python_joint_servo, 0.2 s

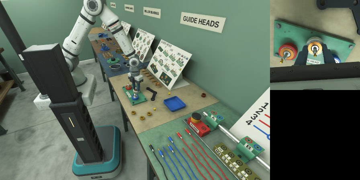R joints 96 35 122 -1 24 -45, 10 -440 50, -1 0 -100, -77 -64 1, 36. Torso joints 568. Base. Camera -805 -400 637, 80 -3 -59, -8 -99 -6
arm.servo_j([1.681, 0.603, 2.122, -0.015, 0.413, -0.788])
arm.gripper.move(0.036)
torso.move(0.568)
base.move(0.000, 0.000, 0.000)

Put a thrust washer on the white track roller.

arm.servo_j([1.681, 0.604, 2.120, -0.013, 0.413, -0.791])
arm.gripper.move(0.025)
